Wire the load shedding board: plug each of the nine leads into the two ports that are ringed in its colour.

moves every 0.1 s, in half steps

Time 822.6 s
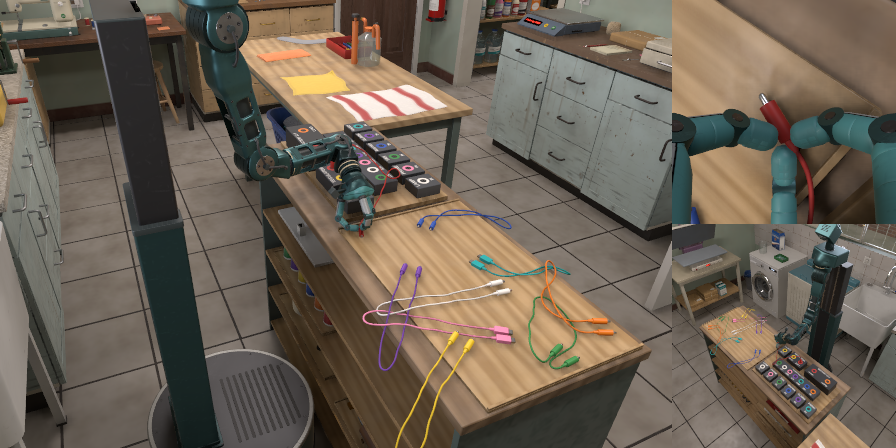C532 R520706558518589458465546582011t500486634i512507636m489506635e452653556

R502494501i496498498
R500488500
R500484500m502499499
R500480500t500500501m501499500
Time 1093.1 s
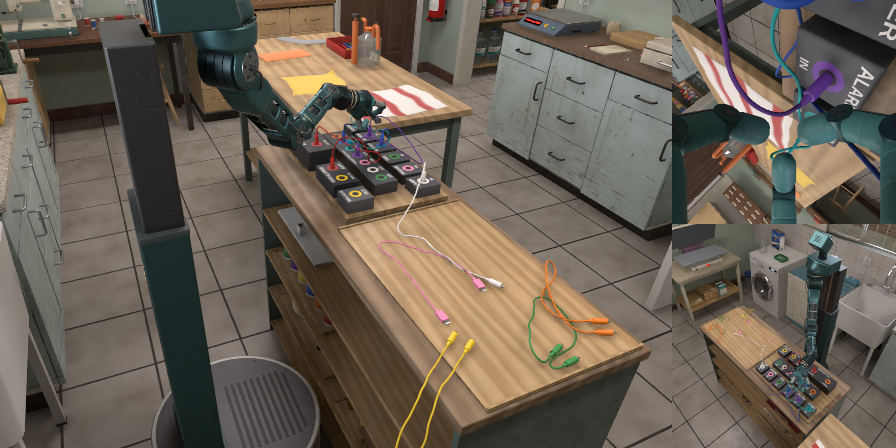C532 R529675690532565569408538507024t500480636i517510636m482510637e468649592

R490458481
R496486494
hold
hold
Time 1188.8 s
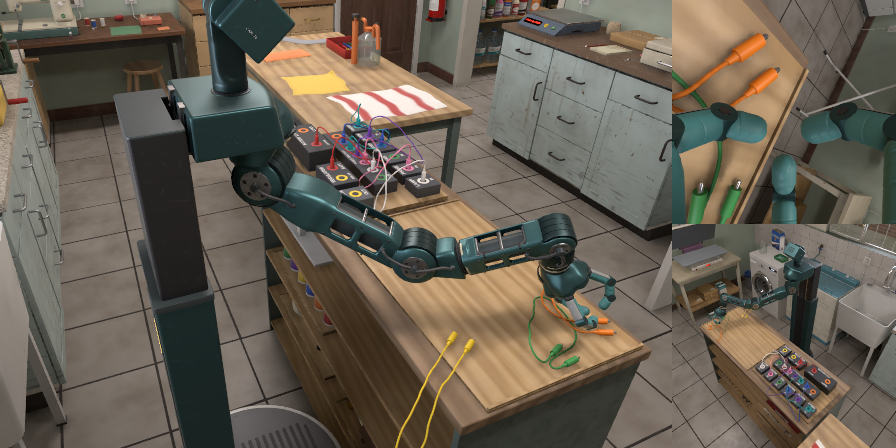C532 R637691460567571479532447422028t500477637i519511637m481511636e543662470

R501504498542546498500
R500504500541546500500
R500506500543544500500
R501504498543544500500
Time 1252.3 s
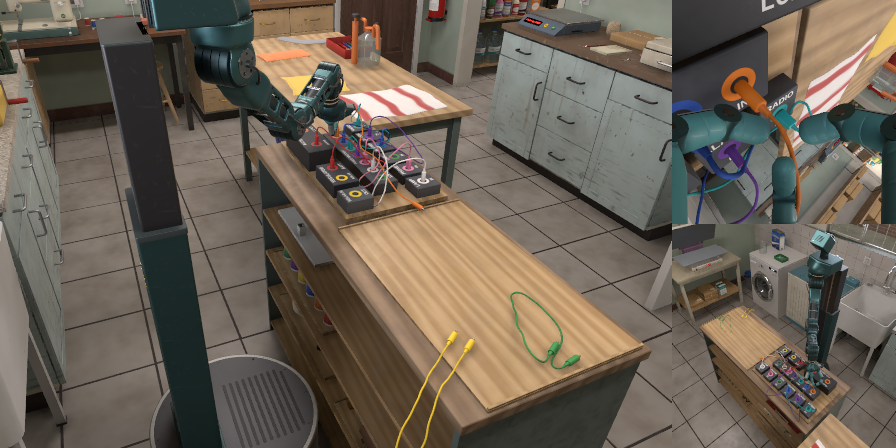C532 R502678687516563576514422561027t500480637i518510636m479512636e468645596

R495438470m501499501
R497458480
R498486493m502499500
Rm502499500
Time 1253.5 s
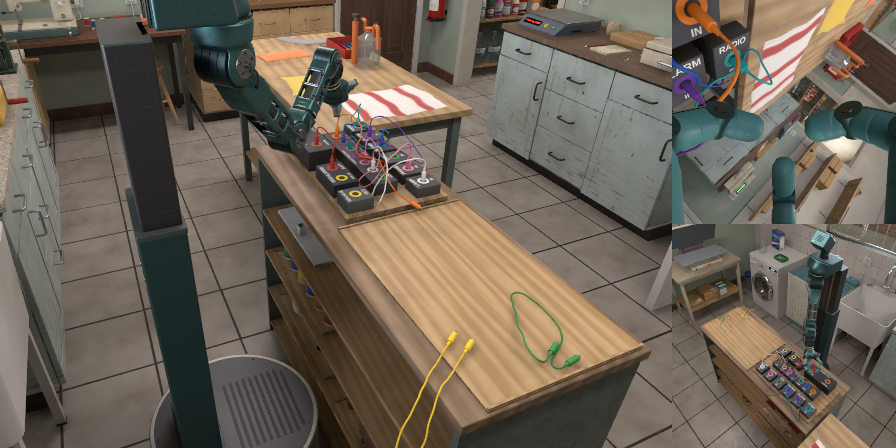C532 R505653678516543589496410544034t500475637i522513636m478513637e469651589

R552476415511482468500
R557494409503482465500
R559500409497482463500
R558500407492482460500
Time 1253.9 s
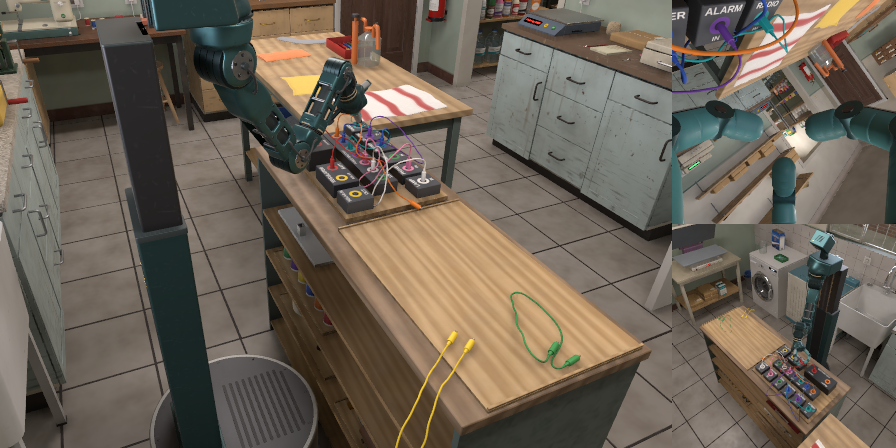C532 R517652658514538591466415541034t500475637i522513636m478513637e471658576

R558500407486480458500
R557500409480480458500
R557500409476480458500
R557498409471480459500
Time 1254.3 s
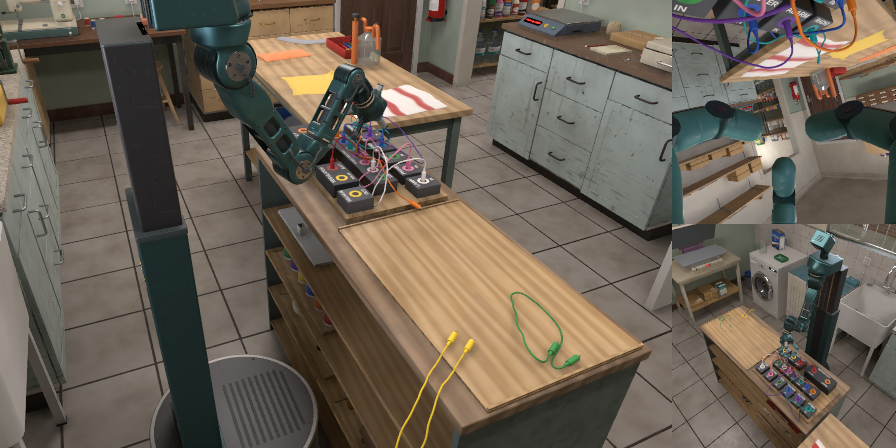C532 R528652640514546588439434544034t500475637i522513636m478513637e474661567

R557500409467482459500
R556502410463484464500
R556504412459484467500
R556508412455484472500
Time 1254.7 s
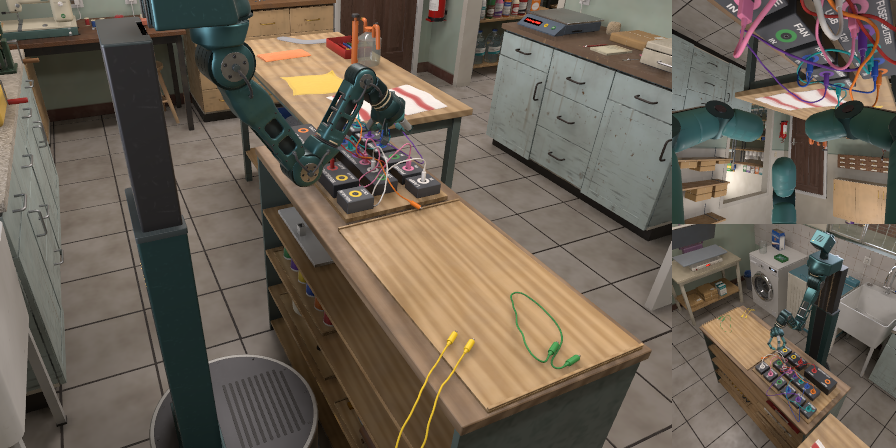C532 R542653617519567572417471548034t500475637i522513636m478513637e480660562

R556514412453486477500
R558522413450488485500
R554530416448488490500
R550542423447488499500
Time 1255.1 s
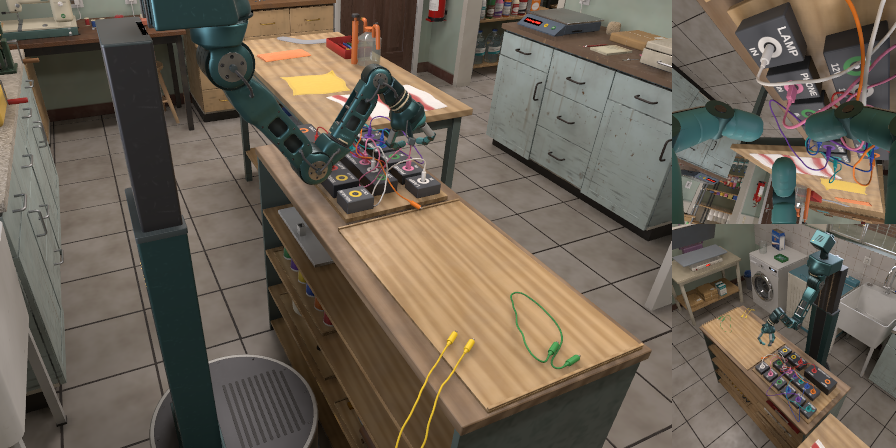C532 R555659597520587545411498545034t500475637i522513636m478513637e486657560

R547556428448486506500
R544570438451484511500
R536582452454480512500
R519594484463470513500
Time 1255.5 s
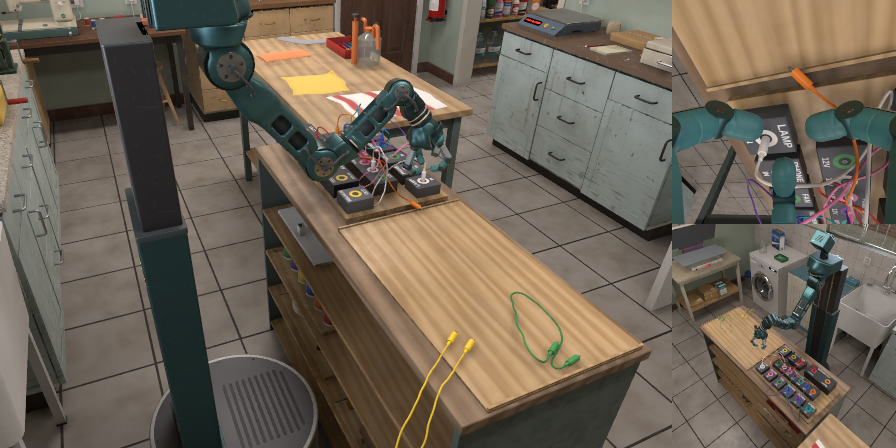C532 R563676584508599513405503531034t500475637i522513636m478513637e490654560

R502598511470464512500
R492582527480466507500
R488558530488472504500
R490532520495484502500
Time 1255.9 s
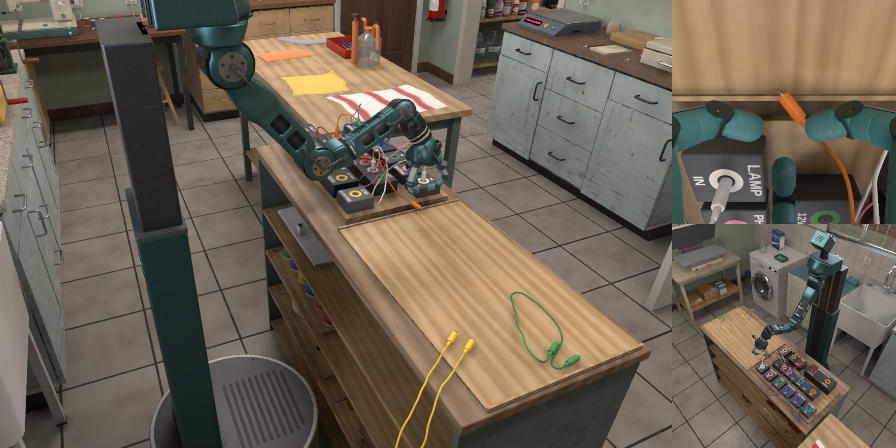C532 R561691589500600500400500508034t500475637i522513636m478513637e488655562

hold
hold
hold
R497516501500496500500
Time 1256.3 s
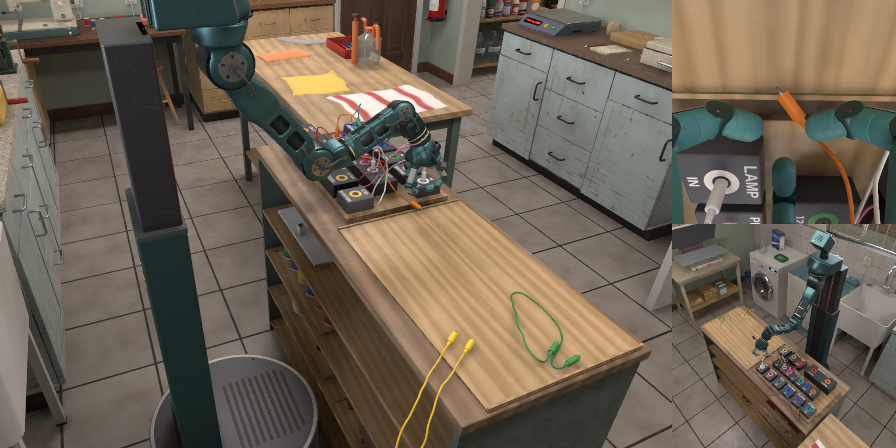C532 R561692589500600500400500507034t500475637i522513636m478513637e488655562

R493534502500490500500
R490540503500488500500
R492538503500490500500
R493536502
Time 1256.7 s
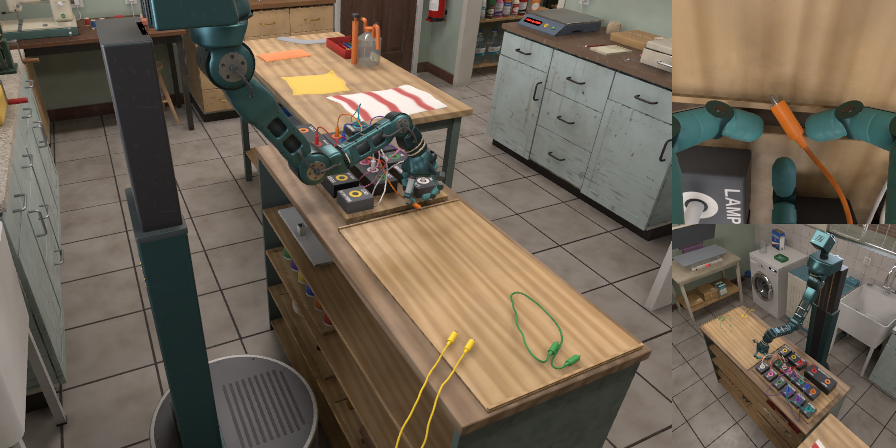C532 R559701589500600499400500499034t500475637i522513636m478513637e485657561

R498532499
R500524500
R500516500
R500508500
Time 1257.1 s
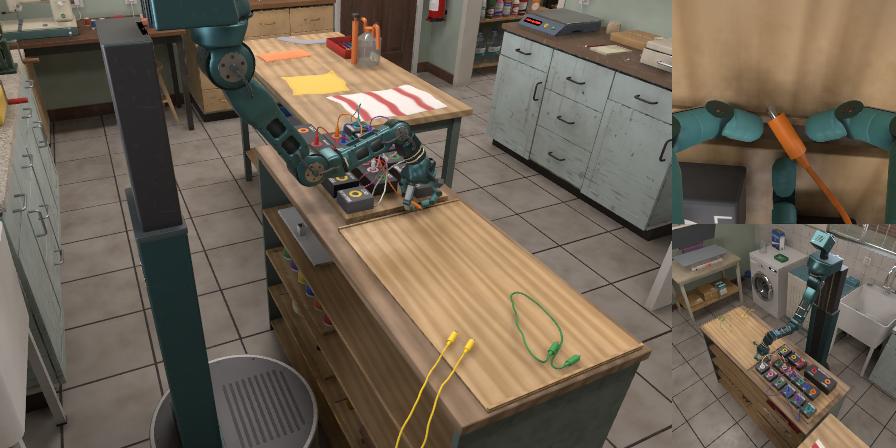C532 R559705589500600500400500499034t500475637i522513636m478513637e484658560

hold
hold
Rt500506500i496498500m505497500
hold
Ri496498500
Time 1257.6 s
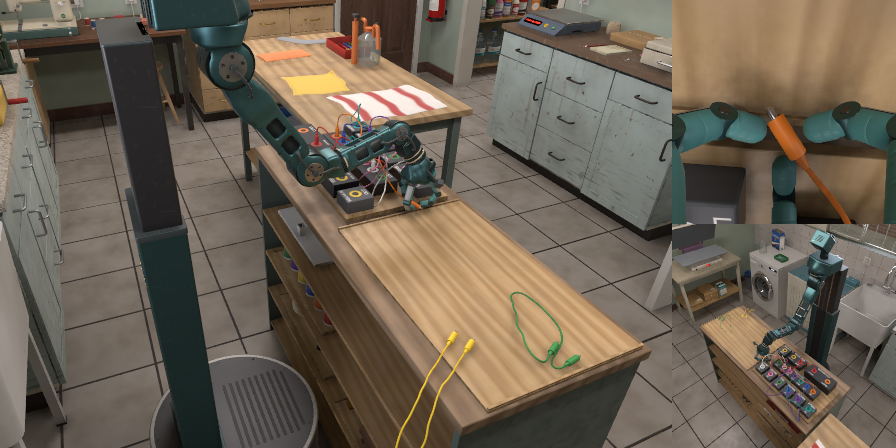C532 R559706589500600500400500499028t500479637i520512636m481511637e483658560

Rt500504500i496497500m504497500
Ri496498500m504497500
Rt500503500i496498500m504497500
Rt500504500i496497500m504497500
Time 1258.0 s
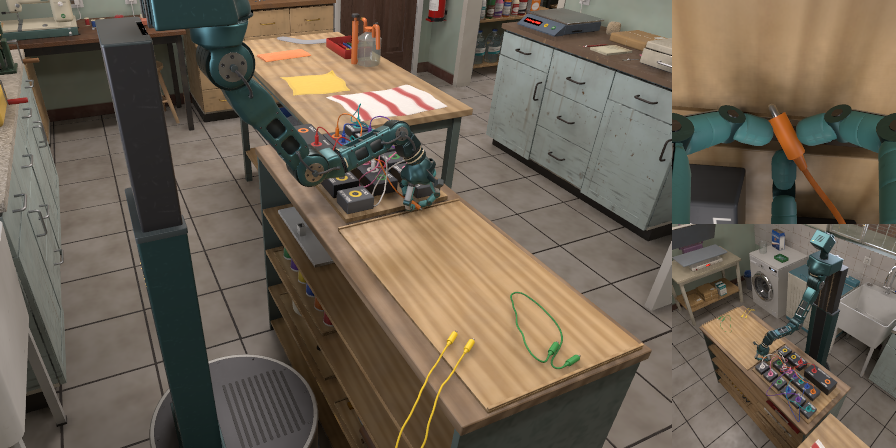C532 R559706589500600500400500499019t500482637i516509637m486508636e483658560

Rt500504499i498499500m504498500
Rt500499499i500500499m502499500
Rt500501498i496498497m502499498
Rt500502497i493496495m504498496
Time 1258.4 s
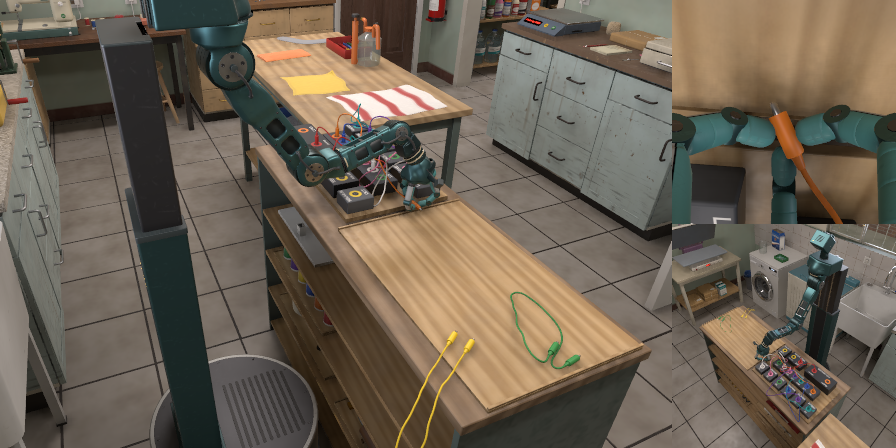C532 R559706589500600500400500499016t500484636i516509637m488507637e483658560

Rt500505497i492495495m506497495
R500496500
R500490500m504497498
R500486500
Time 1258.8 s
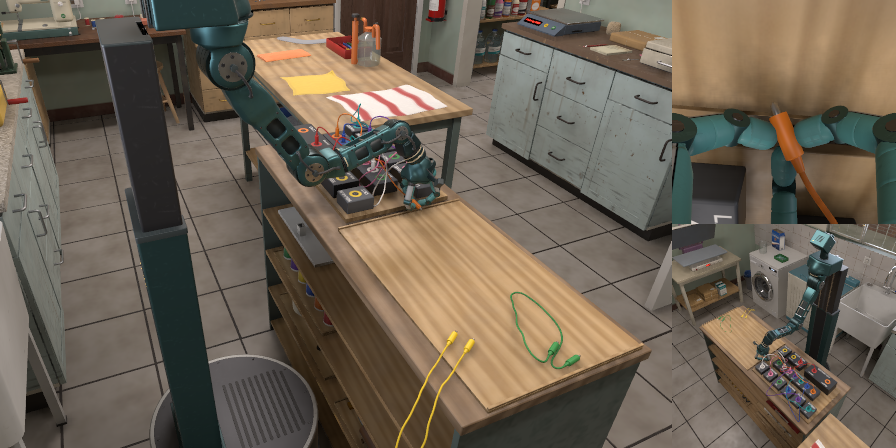C532 R559705589500600500400500499012t500486635i515508636m490506634e484658560

R500484500
R500486500
R500492500
hold
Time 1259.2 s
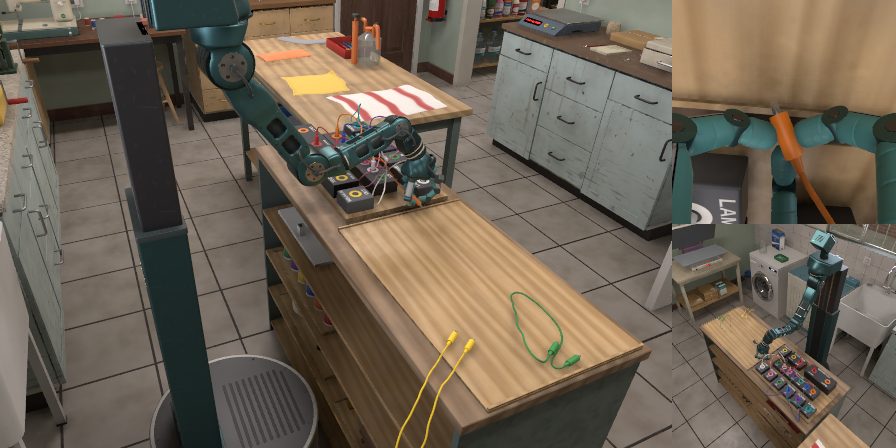C532 R559702589500600500400500499012t500486635i515508636m490506635e484658560

hold
hold
R503498486500510500500
R506496472500520500500
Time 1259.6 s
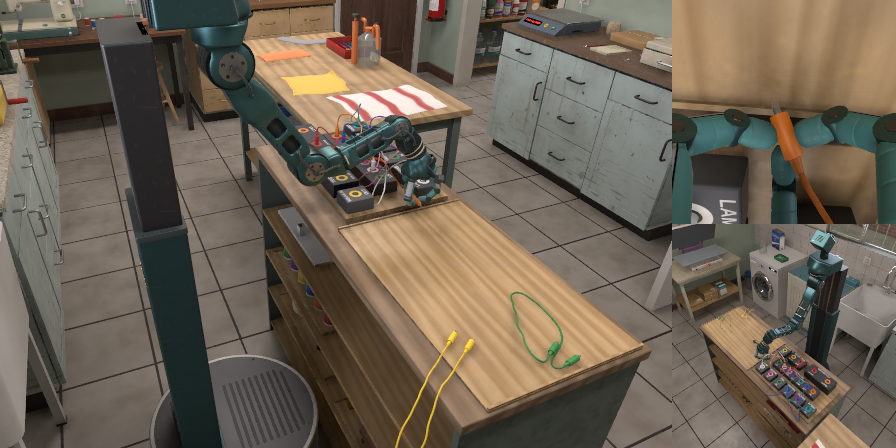C532 R559702588500600500400500502011t500486635i514508636m490506635e484658560

R509500461500528500500
R510504452500534500500
R510508452500536500500
R509512454500534500500
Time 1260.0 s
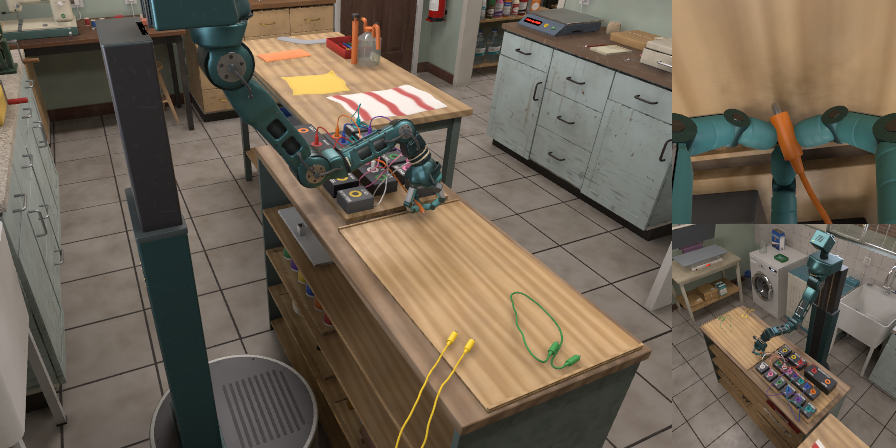C532 R562703579500600500403500526011t500486635i514508636m490506635e485658558

R507518460500530500500
R505522470498522499500m502499499
R505522483498512499500
R503516493500506500500
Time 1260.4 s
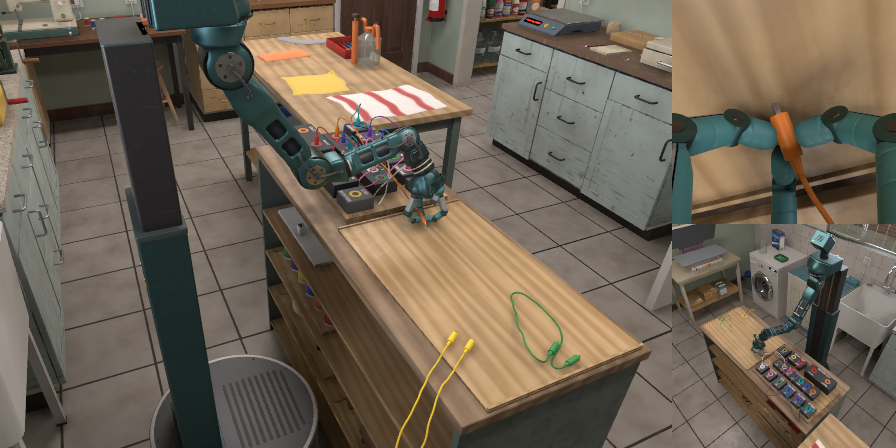C532 R563707572500600500409500542011t500486635i514508636m490506635e486658556

R499508497
hold
R500504500500500500500
hold
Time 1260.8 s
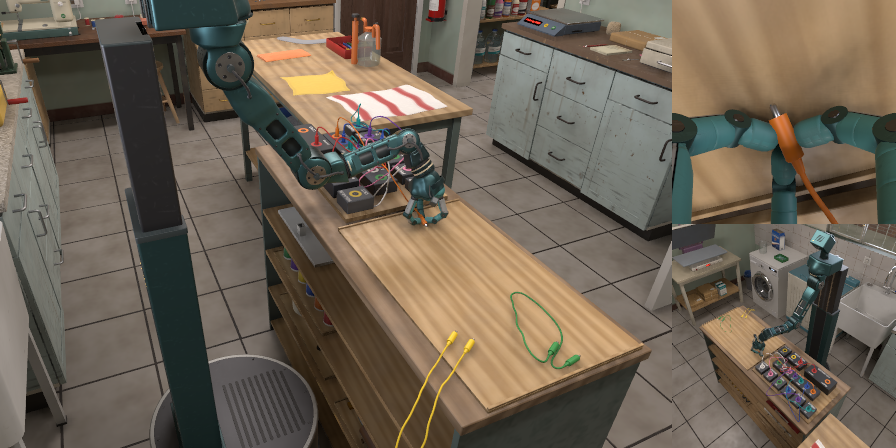C532 R563708572500600500410500543011t500487634i514508636m490506635e486658556

Rt500501500i493496495m503499497
Ri494497497m503499498
Ri498499499m501500499
Rt500499500i500500501m499500500
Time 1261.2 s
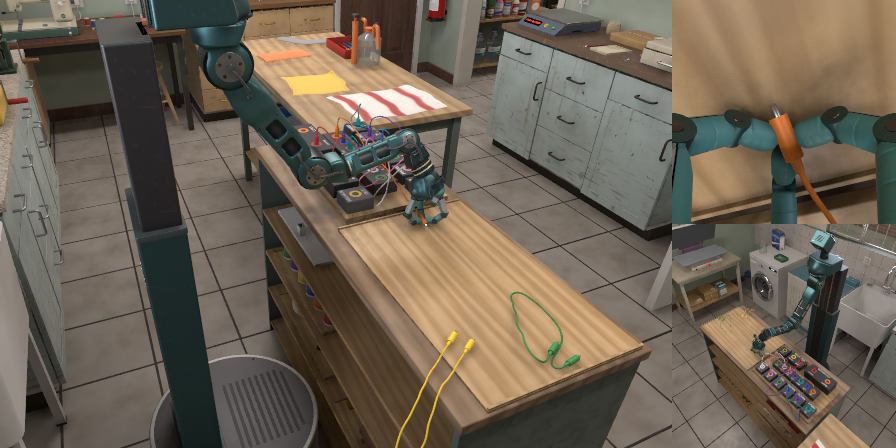C532 R563708572500600500410500543011t500487634i514508635m490506635e486658556

R498504499i501501500m499501500
Rt500497500i501501500m498501500
Rt500497500i502501499m497501500
Rt500493501i505503500m493504501
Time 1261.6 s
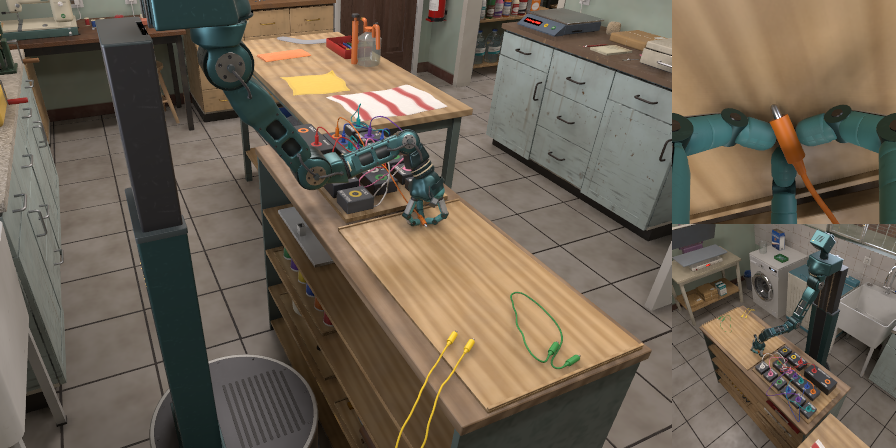C532 R563708572500600500410500543016t500484634i516509636m488507635e486658556

Rt500490502i508505500m491505501
Rt500492502i506504501m492505501
Rm494503501
Rt500499501i500500501m496503501
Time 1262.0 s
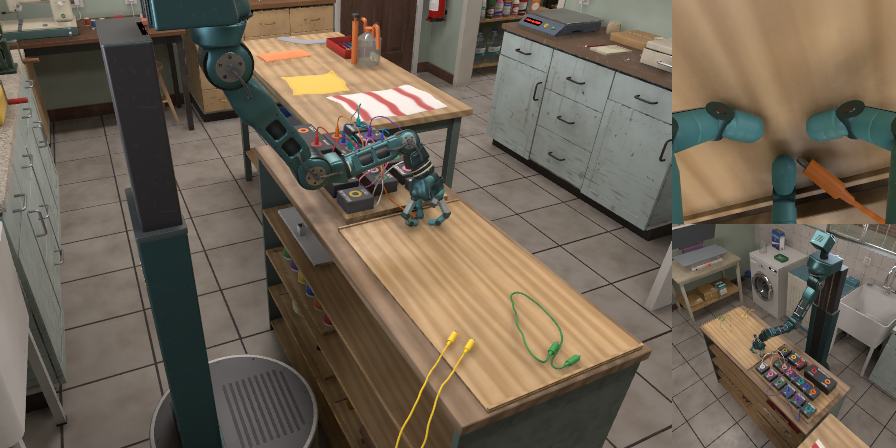C532 R563708571500600500410500543033t500475636i523513636m480512636e486658556

hold
R502498501m497502500
R502490501m498501500
R500478500m499500500
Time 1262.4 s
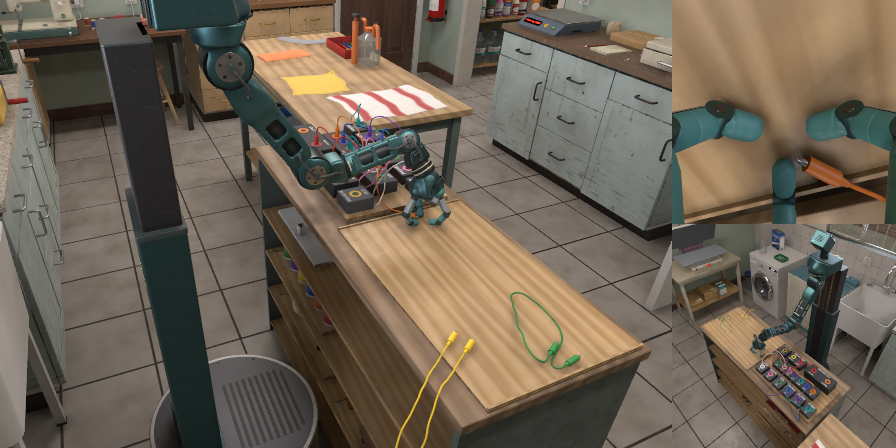C532 R563707572500600500410500543036t500475636i522513637m477514636e486658556

R500458500m501499500
R500446500
R500464500
R500488500
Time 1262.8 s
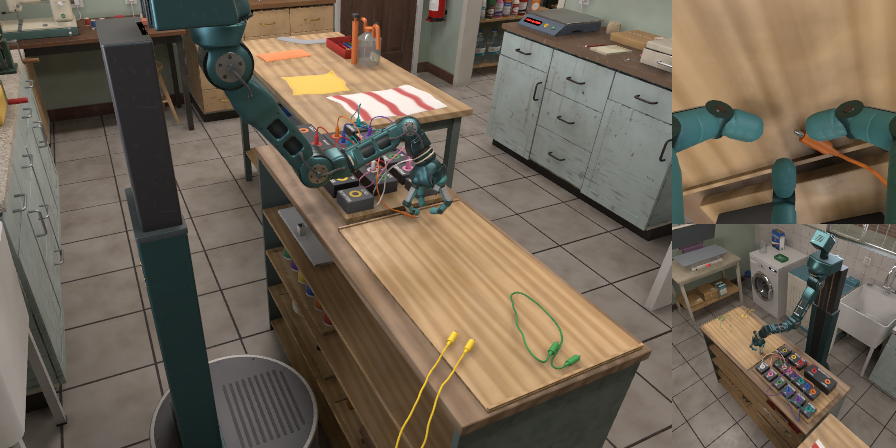C532 R563698572500600500410500543035t500475636i522513637m478513636e487657557

hold
hold
R484492507496508488500t500502500i497498500m502499500
R468482515493518474500t500505500i495497500m504498500
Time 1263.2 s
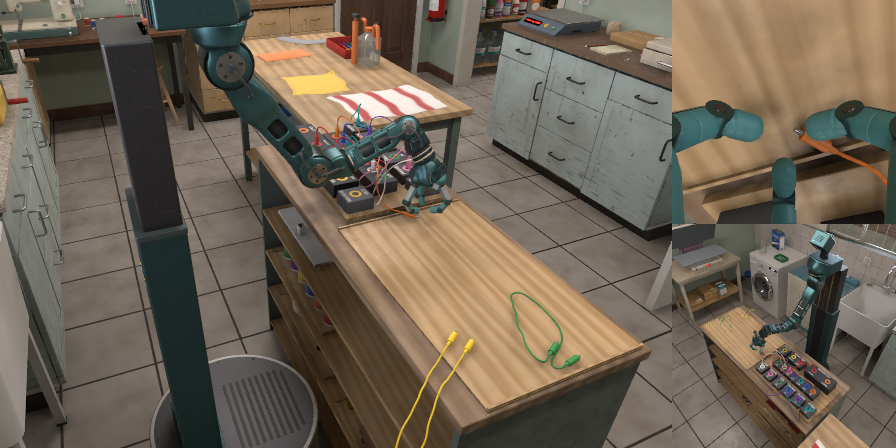C532 R562698572503600499411504545034t500475636i522513637m478513636e485658557

R455480521490522464500m504498500
R452484524489524461500t500504500i496498500m504498500
R455490521490524464500t500499500i498499499m501499500
R465494518493520469500t500501499i496497498m504498498
